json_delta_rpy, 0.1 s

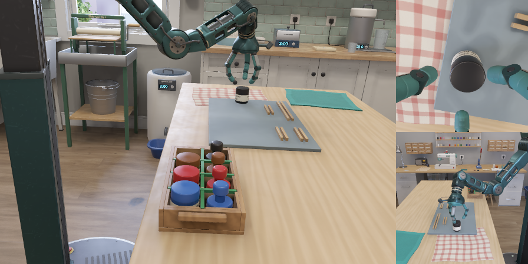R 593 83 982, -1 0 -100, -58 -81 1, 64, tips 0 -40 153, 35 20 152, -35 20 153. Base. Camera 35 -1094 1251, 30 89 -35, 95 -30 4

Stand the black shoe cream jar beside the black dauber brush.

{"arm": {"position": {"x": 0.1, "y": -3.1, "z": -8.9}, "rotation": {"roll": 0.0, "pitch": -0.4, "yaw": 0.5}}}
